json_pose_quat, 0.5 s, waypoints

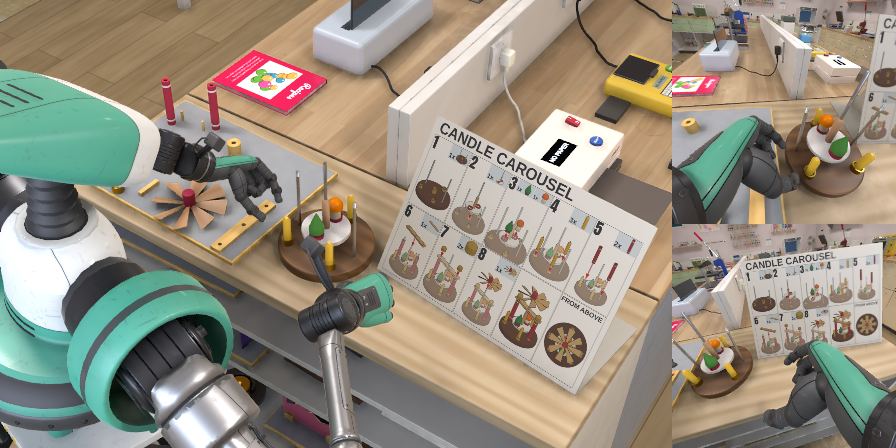R 423 -106 124, 18 65 -74, 97 -26 1, 51, tips 15 1 124, 15 92 126, 6 44 74, -10 40 66, -21 39 60. L 474 189 82, 21 -60 -77, -93 -36 2, 26, tips 15 -18 124, 15 -75 125, 6 -44 74, -10 -41 65, -21 -39 60. Base. Camera -289 -935 1277, 47 57 -68, 77 -64 -1
{"right": {"position": [0.423, -0.106, 0.124], "rotation": [0.216, -0.740, -0.569, -0.288], "gripper": 0.051, "thumb": [0.015, 0.001, 0.124], "index": [0.015, 0.092, 0.126], "middle": [0.006, 0.044, 0.074], "ring": [-0.010, 0.040, 0.066], "little": [-0.021, 0.039, 0.060]}, "left": {"position": [0.474, 0.189, 0.082], "rotation": [0.200, 0.777, -0.531, 0.273], "gripper": 0.026, "thumb": [0.015, -0.018, 0.124], "index": [0.015, -0.075, 0.125], "middle": [0.006, -0.044, 0.074], "ring": [-0.010, -0.041, 0.065], "little": [-0.021, -0.039, 0.060]}, "base": [0.000, 0.000, 0.000]}

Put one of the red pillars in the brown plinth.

{"right": {"middle": [0.006, 0.044, 0.075], "ring": [-0.010, 0.039, 0.066]}, "left": {"position": [0.522, 0.379, 0.127], "rotation": [0.142, 0.850, -0.427, 0.273], "thumb": [0.015, -0.019, 0.124], "index": [0.016, -0.075, 0.126], "ring": [-0.010, -0.041, 0.066]}}
